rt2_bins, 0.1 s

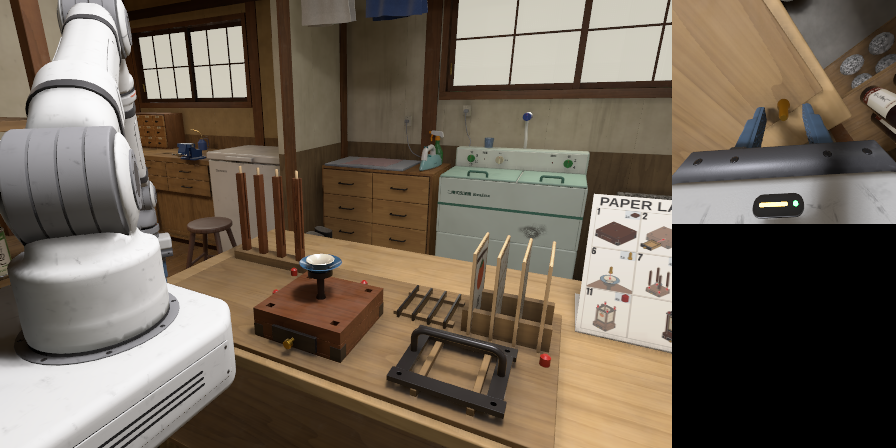R 396 405 46, 0 1 -100, -84 54 0, 45. Base. Camera -166 -444 482, 83 48 -30, 50 -87 -2

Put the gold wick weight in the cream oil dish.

0 128 128 128 128 128 128 243 128 128 128
